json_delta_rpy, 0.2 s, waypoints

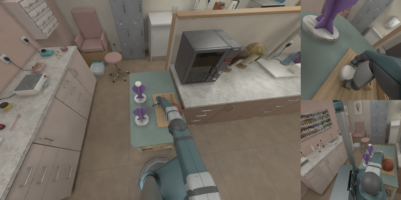R 303 698 28, 0 0 -100, 35 94 0, 48, tips 15 15 124, 21 78 125, 4 79 125. Base. Head 63 57. Camera -28 235 970, 25 48 -84, 89 -46 0

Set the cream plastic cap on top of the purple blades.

{"arm": {"position": {"x": -3.1, "y": -1.5, "z": 20.7}, "rotation": {"roll": 0.0, "pitch": -0.1, "yaw": 0.0}, "grip": 0.35, "thumb": {"thumb_x": 3.8, "thumb_y": 42.4, "thumb_z": -14.2}, "index": {"index_x": -0.9, "index_y": -28.6, "index_z": -7.9}, "middle": {"middle_x": 0.7, "middle_y": -16.6, "middle_z": -4.7}}}
